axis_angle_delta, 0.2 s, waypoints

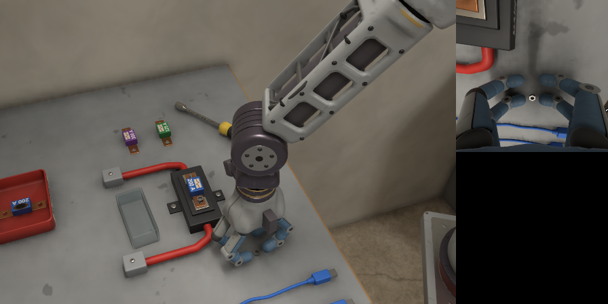R 716 75 -3, 1 0 -100, -75 -66 -1, 21, tips 18 -19 131, 18 18 130, -18 18 130, -18 -18 130. Base. Camera 643 572 715, 16 -69 -70, -97 -23 0

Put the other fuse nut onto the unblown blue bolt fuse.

position: -0.1 0.0 -0.1; rotation: -0.09 0.96 -0.25 0.1; gripper: 1.3; thumb: 0.0 0.4 0.0; index: 0.0 -0.4 0.0; middle: 0.0 -0.4 0.0; ring: 0.0 0.4 0.0
base: 0.0 0.0 0.0
